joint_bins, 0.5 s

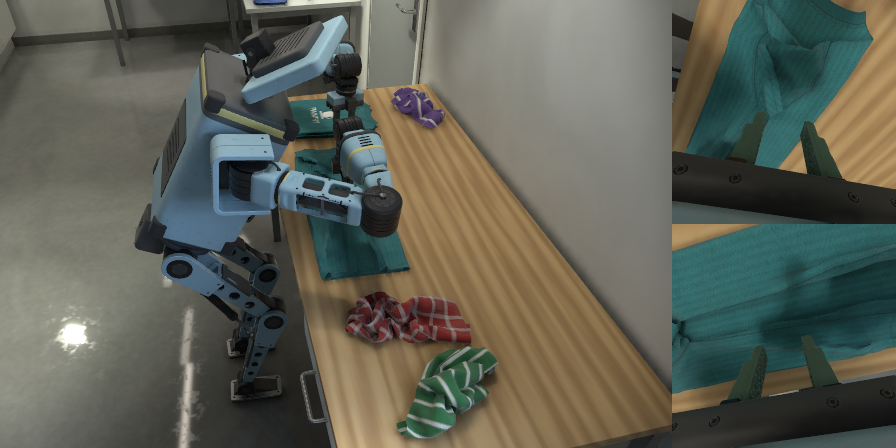R joints 112 34 -79 132 90 -99 99, 352 -109 916, 0 0 -100, -3 -100 0, 41. L joints 123 41 -78 122 -77 101 10, 398 154 985, -5 1 -100, 95 30 -4, 41. Torso joints 376. Base. Camera 39 -1401 1893, 16 75 -64, 98 -21 0

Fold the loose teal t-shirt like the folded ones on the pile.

128 128 128 128 128 128 128 94 122 108 123 90 108 127 35 95 128 128 128 128
